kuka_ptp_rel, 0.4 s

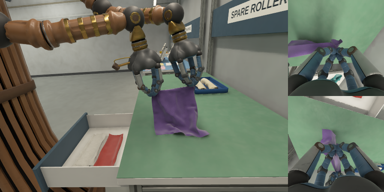R joints -35 12 15 86 -2 -86 -40, 638 -16 984, 17 7 -98, 50 85 15, 2, tips 0 -10 176, 10 0 176, 1 12 176, -12 -2 177. L joints 12 41 -60 59 29 -68 -83, 815 28 1006, 27 -8 -96, 50 86 7, 5, tips 0 13 179, 11 -1 178, -1 -12 178, -10 1 177. Torso joints 705. Base. Camera 660 -610 1186, -9 93 -34, 100 7 -7

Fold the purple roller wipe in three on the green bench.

R: PTP_REL {A1 -1.87, A2 0.83, A3 -1.34, A4 -5.83, A5 0.40, A6 5.06, A7 3.53}
R: GRIP(0.0)
L: PTP_REL {A1 2.95, A2 -2.14, A3 -0.65, A4 -1.71, A5 -0.92, A6 2.58, A7 -3.25}
L: GRIP(0.0)
